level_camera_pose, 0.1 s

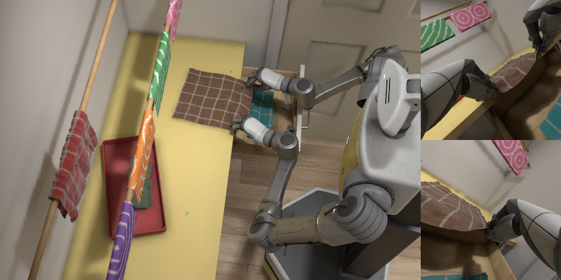R 161 1661 1140, -53 79 30, -69 -61 39, 0, tips 17 45 135, 25 55 136, 7 52 136, -11 51 131. L 109 1670 953, -51 79 35, 65 62 -44, 0, tips 18 -46 135, 27 -56 136, 6 -59 134, -12 -50 131. Base. Camera 2441, 0 88 47, 100 0 0
R540915535447579530431439539000t500500500i500500500m500500500r500500500 L527918488449579535565562456000t500500500i500500500m500500500r500500500 B500500500

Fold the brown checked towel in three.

R543915535447579530431439539000t503531486i495482492m499490494r500501500 L529916488t501490497i497509497m500501500
